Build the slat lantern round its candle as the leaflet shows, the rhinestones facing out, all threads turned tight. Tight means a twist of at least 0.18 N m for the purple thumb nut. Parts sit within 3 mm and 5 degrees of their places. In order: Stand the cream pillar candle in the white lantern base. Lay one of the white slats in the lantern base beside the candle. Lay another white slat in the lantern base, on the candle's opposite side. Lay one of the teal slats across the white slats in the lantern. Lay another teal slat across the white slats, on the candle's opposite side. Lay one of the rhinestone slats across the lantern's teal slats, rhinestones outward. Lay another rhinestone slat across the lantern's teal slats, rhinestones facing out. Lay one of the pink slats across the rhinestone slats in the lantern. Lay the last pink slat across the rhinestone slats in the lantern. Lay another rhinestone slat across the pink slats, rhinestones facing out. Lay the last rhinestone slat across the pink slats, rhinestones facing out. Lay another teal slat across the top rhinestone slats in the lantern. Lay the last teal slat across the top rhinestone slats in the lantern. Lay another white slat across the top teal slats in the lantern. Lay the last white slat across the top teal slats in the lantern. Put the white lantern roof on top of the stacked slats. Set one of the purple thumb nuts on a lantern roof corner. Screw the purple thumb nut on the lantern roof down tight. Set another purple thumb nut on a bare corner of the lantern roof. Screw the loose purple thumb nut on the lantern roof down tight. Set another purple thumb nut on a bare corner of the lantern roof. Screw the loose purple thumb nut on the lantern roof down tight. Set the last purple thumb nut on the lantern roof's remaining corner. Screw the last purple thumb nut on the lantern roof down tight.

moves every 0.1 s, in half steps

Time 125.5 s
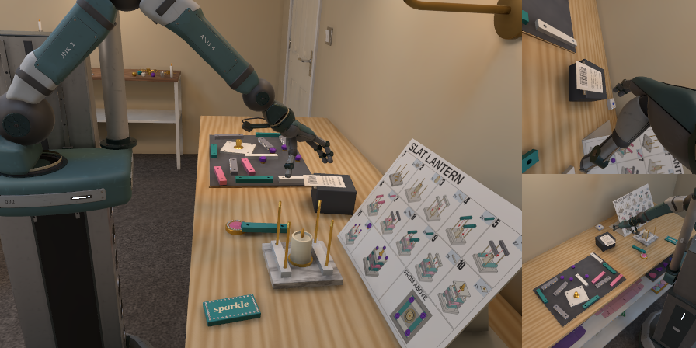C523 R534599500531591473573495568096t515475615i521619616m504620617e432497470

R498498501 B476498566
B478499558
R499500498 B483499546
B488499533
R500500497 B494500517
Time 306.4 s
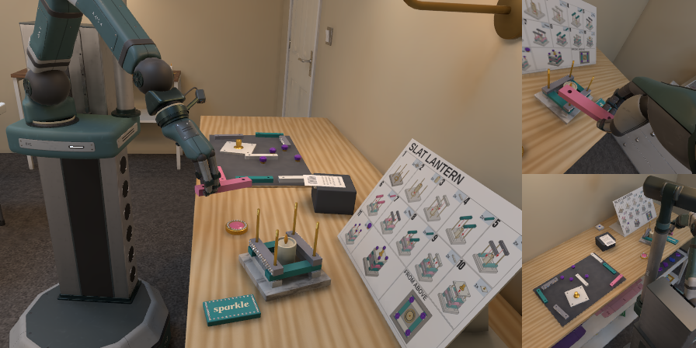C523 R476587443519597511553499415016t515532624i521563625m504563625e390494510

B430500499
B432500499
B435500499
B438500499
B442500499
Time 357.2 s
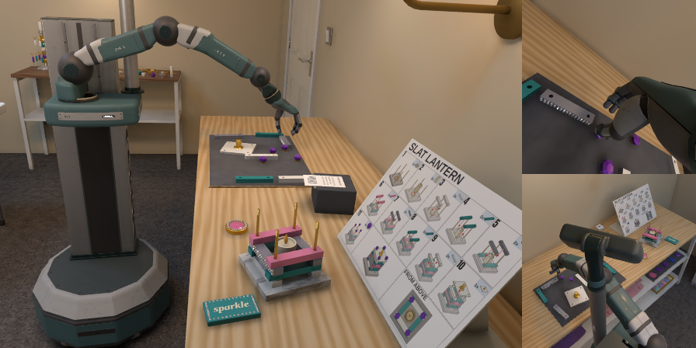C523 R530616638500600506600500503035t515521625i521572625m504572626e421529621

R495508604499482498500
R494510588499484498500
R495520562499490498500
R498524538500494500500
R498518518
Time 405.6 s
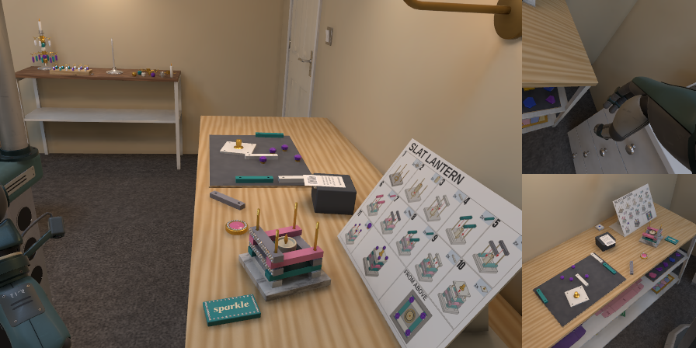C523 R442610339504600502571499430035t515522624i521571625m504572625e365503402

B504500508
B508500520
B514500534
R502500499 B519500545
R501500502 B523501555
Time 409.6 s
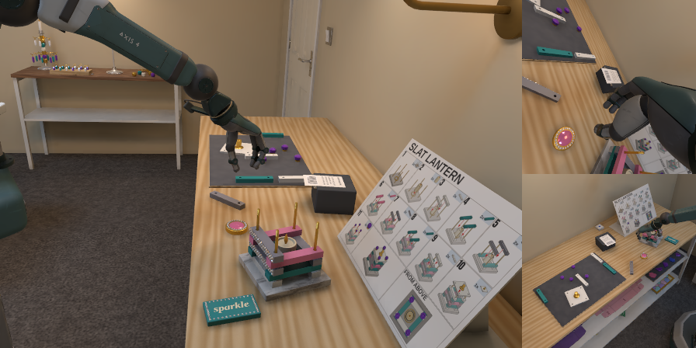C523 R493593487508599492581498558035t515522624i521571625m504572625e397503433

R449498625495470496500
R444502621495470496500
R444518614495472496500
R447538602498476497500
R463568568499484498500
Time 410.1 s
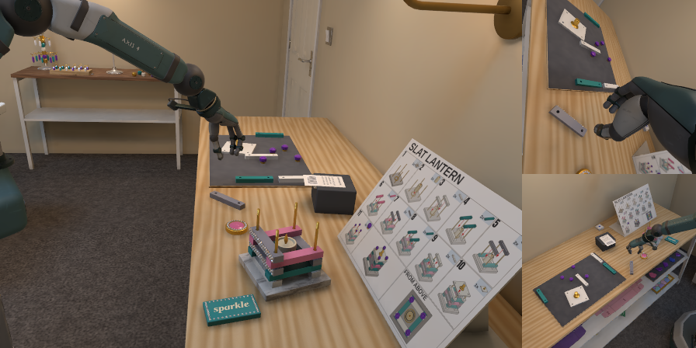C523 R480599516513599490564499577035t515522624i521571625m504572625e394508446

R480590534499492498500
R491594511
R495584503
R497566502
R498552501
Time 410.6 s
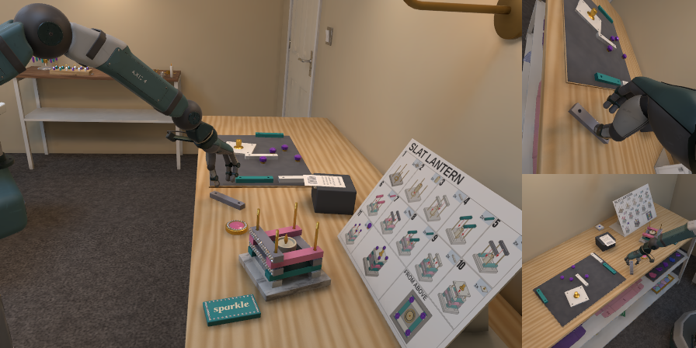C523 R478621518514599490562499578035t515522624i521571625m504572625e399519452

R499528498
hold
hold
hold
R501522502
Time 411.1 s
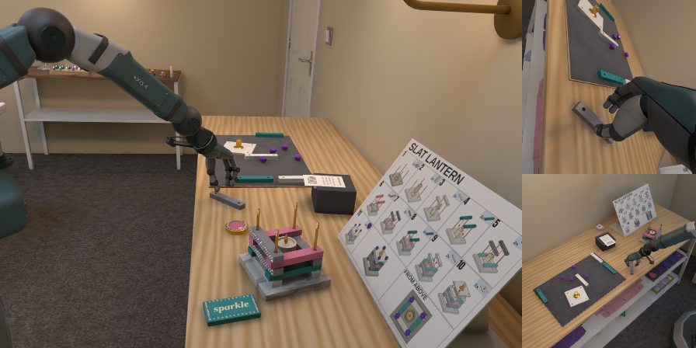C523 R478624518514599490562499578035t515522624i521571625m504572625e399521453

R501544502
R501548502
R500536500
R499518498
hold
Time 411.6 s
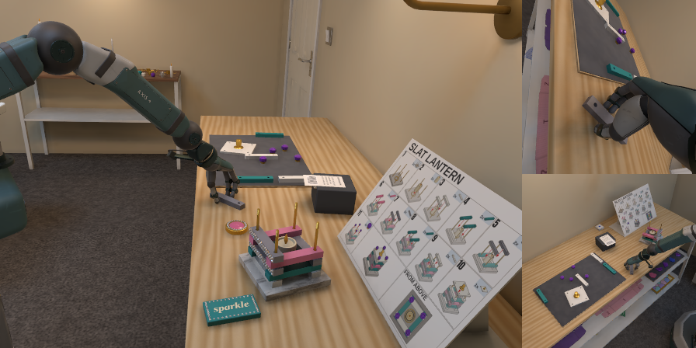C523 R478633518514599490562499578035t515522624i521571625m504572625e402527455

R500500500
Ri500501500
Rt500505500i500496500m500496500
hold
Rm500496500
Rt500504500i500496500m500496500
Ri500496500m500496500
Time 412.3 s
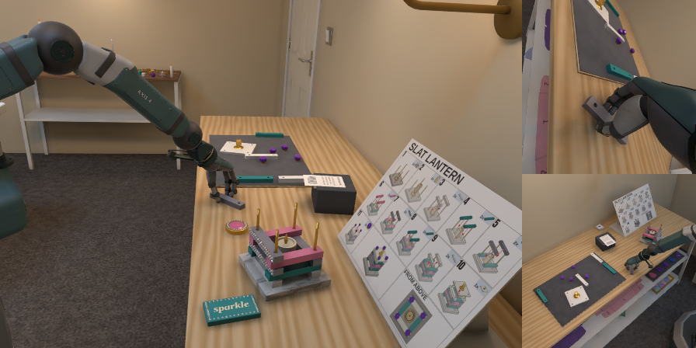C523 R478633519514599490562499578024t515527624i521567625m504566625e402527455

Rt500503500i500496500m500496500
Rt500504500i500496500m500496500
Ri500496500m500495500
Rt500499500i500498500m500501500
Rt500506498i500497499m500498499
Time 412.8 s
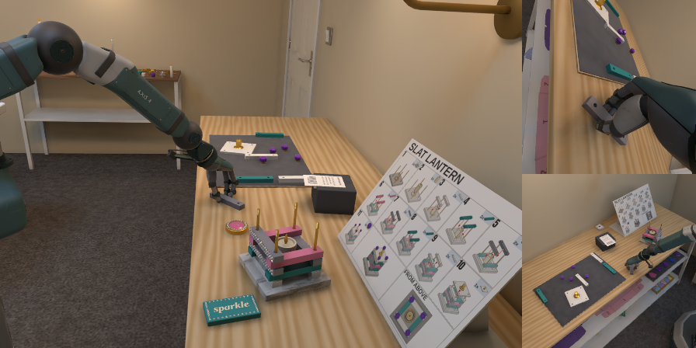C523 R478633519514599490562499578020t515528625i521563626m504563626e402527455

Rt501514496i499493497m500497498
Rt502519494i499490496m500494497
hold
Rt501517495i500489497m500494498
hold
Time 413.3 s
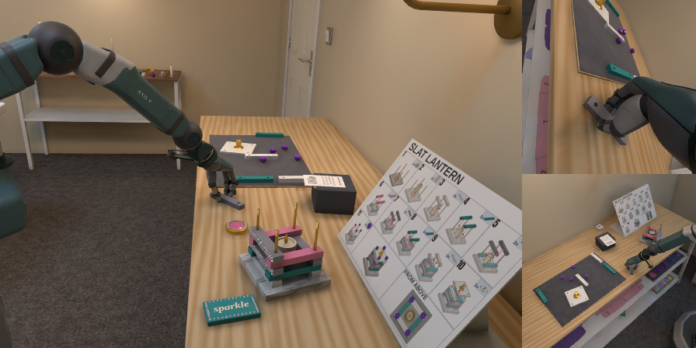C523 R478633518514599490562499578017t515531624i521563625m504563625e402527455

hold
R499480498
R495456496
R482442486
R467438474
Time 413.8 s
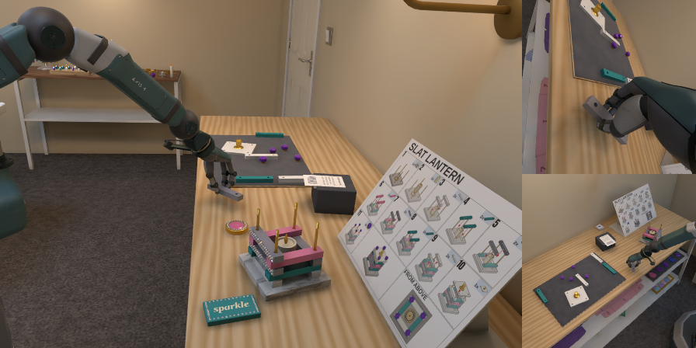C523 R476624516514599490562499578017t515531624i521563625m504563625e399520453

R458440466
R457442464
R458448466
R465456471
R478474483
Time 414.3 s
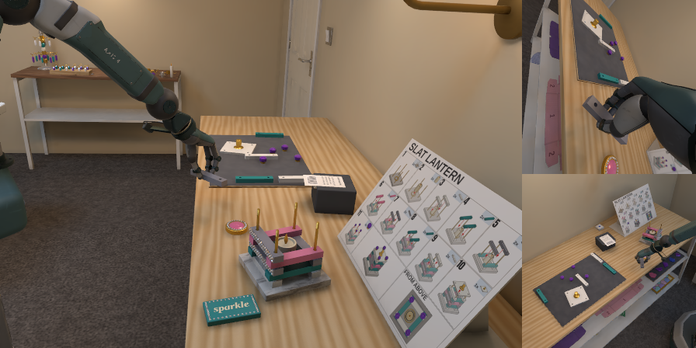C523 R466610508514599491562498578017t515531624i521563625m504563625e390504445

R493492493
hold
hold
R505476494500502500500
R516454484500504500500
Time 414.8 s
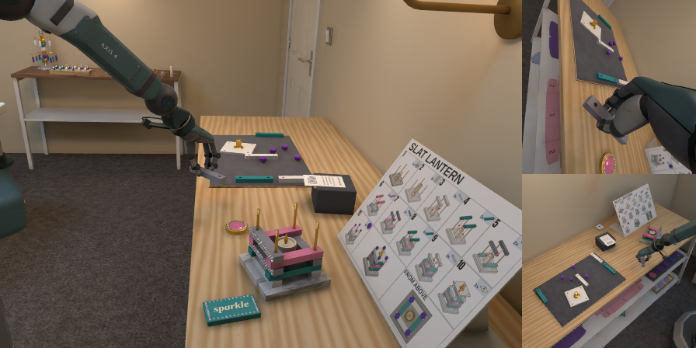C523 R466606507514599490563499578017t515531624i521563625m504563625e388502444

R538454461500510500500
R561466437498516501500
R576476421498518501500
R584480411499520498500
R588482406499520498500
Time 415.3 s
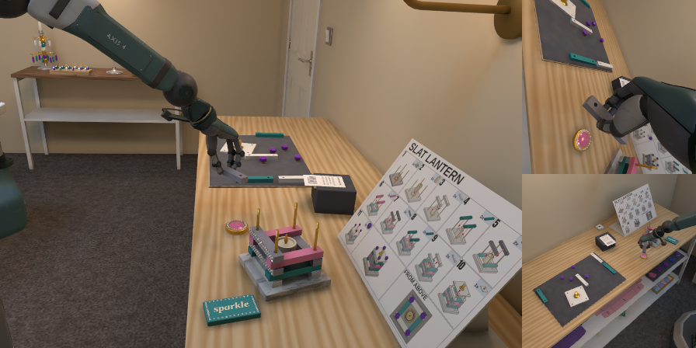C523 R484598488512599488574499567017t515531624i521563625m504563625e392500436

R589484405500520500500
R589484405500520500500
R588482403499520498500
R588482403499518498500
R588484406497516500500
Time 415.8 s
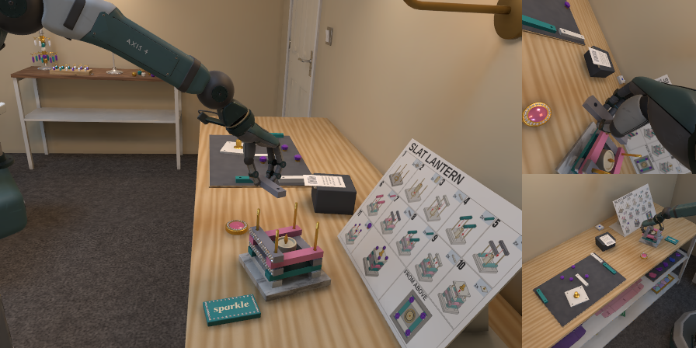C523 R508594463509598485585500553017t515531624i521563625m504563625e402506428

R581486413498516501500
R572486422500514500500
R563490430499512498500
R553498440499510498500
R535512460
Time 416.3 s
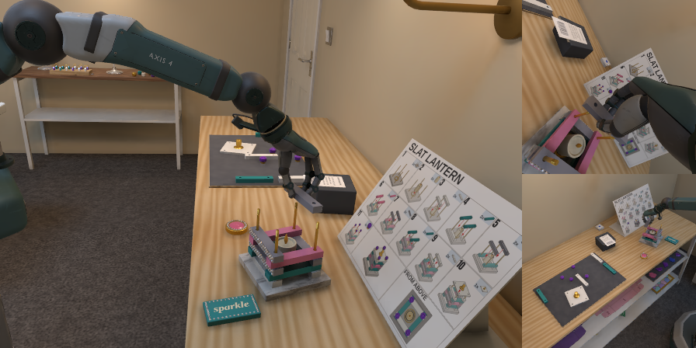C523 R525592445507598483590501543017t515531624i521563625m504563625e412517421

R519520479499504498500
R507516490
hold
hold
hold
R500502500
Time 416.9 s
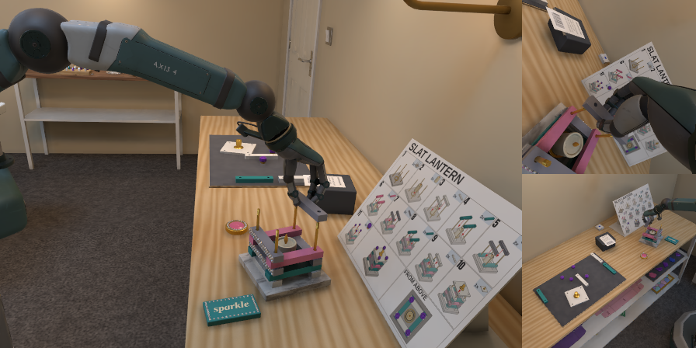C523 R526595443507598483591501542017t515531624i521563625m504563625e414520420

R502504499502502499500
hold
R499500498500500500500
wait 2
R500502500
R500506500
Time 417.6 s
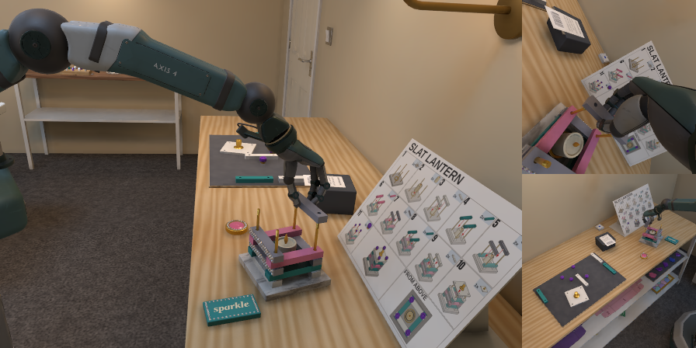C523 R527596443507598484591500541017t515531624i521563625m504563625e414520420

R500510500
R499510498
R499512498
R500512500
hold
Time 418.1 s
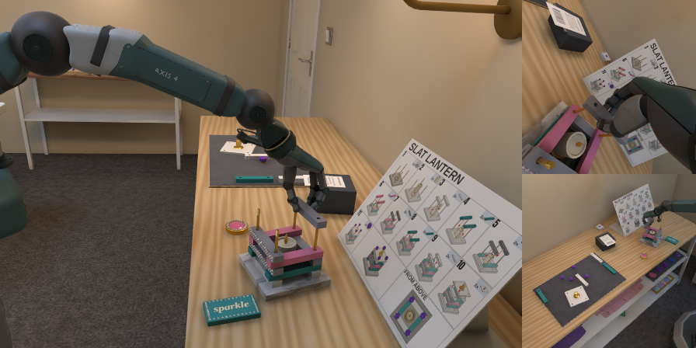C523 R527599443507598484591500541017t515531624i521563625m504563625e415521420

hold
hold
R497520500
R497542500
R500552500
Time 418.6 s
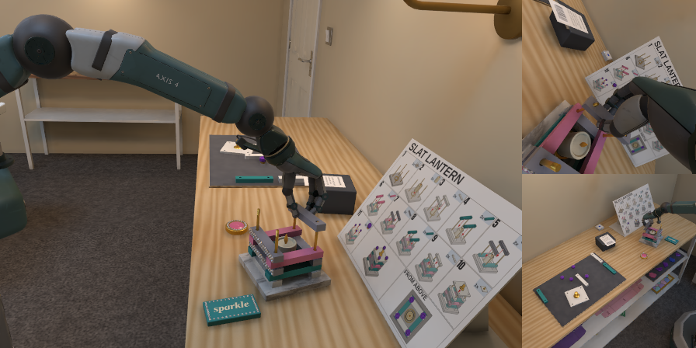C523 R526603443507598484591500541017t515531624i521563625m504563625e416522420

R500550500
R500542500
R500530500
R500516500
hold
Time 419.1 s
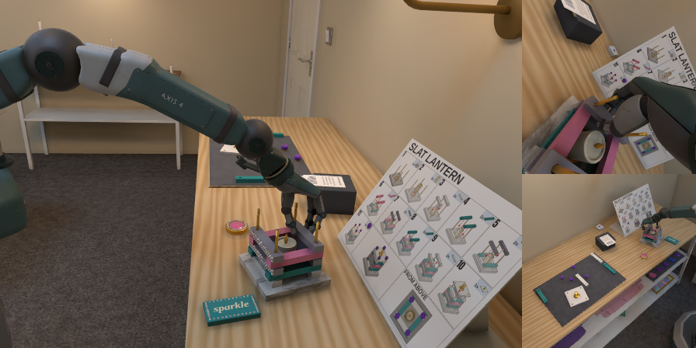C523 R527613443507598484591500541017t515531624i521563625m504563625e418527421

hold
Rt501512497i499491497m500495498
R499500498t500504499i500497499m500498499
Rt500499500i500501500m500501500
Rt500497500i500504500m500504500
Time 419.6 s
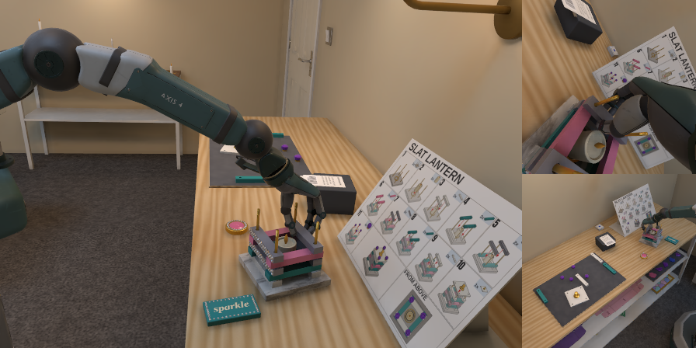C523 R526613443507598484591500541020t515529624i521564625m504564625e418527421

Rt500496500i500505500m500505500
R500500500t500492500i500508500m500508500
Rt500494500i500506500m500506500
Rm500503500
hold
